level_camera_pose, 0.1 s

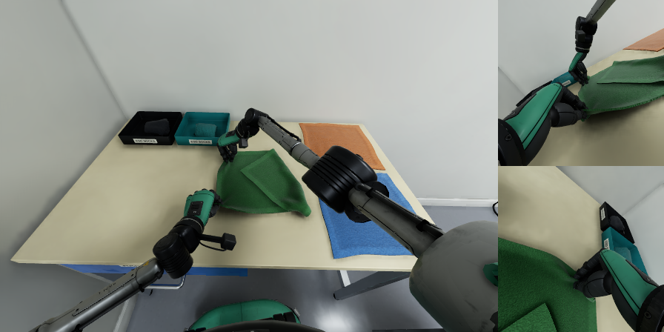R -76 511 512, -1 100 0, -97 -1 25, 0, tips 15 37 125, 22 52 126, 1 51 125, -13 47 122, -28 49 110. L -91 489 287, 20 87 45, 5 45 -89, 0, tips 15 -46 125, 23 -54 127, 2 -49 126, -12 -47 121, -28 -49 109. Base. Head -8 42. Camera 1329, 1 73 68, 100 -1 0
R481628378499600500403499525000t500500500i500500500m500500500r500500500l500500500 L477622322520587545505545411000t500500500i500500500m500500500r500500500l500500500 B500500500 E500500

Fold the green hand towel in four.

R481629378499600500403499525000t507546474i497474487m504487493 L477622322520587544505544411000t507458475i495529486m503514492
